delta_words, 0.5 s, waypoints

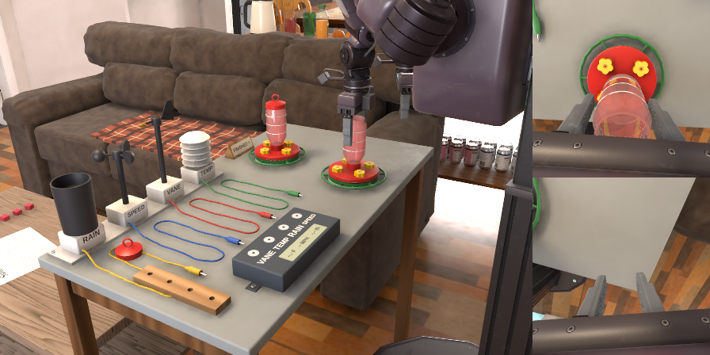R 379 456 1423, 0 100 0, 17 0 98, 38. L 208 455 1238, 0 100 0, 56 0 83, 68. Base. Camera 577, -2 41 91, 100 4 0

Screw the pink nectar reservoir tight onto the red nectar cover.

R right 0 tipaway 0 L right 0 ccw 31 B500500500
